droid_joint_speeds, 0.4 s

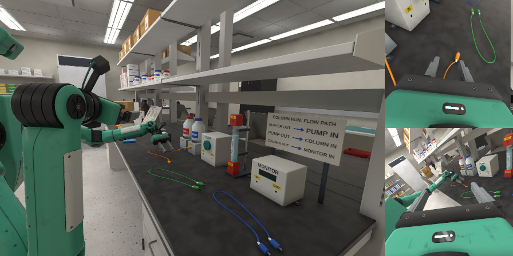R joints 31 31 33 138 -78 90 17, 407 -280 1260, 52 85 -7, 80 -51 -31, 110. L joints 55 37 -44 77 -82 67 -51, 736 188 963, 25 -77 -59, -95 -31 0, 49. Torso joints 628. Base. Camera 358 -808 1293, 47 86 -18, 88 -48 2

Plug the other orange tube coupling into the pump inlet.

[0.00, 0.00, 0.00, 0.00, 0.00, 0.00, 0.00, 0.00, 0.04, -0.07, -0.01, -0.16, 0.21, 0.34, -0.43, 0.56, 0.000, 0.000, 0.000, 0.000]
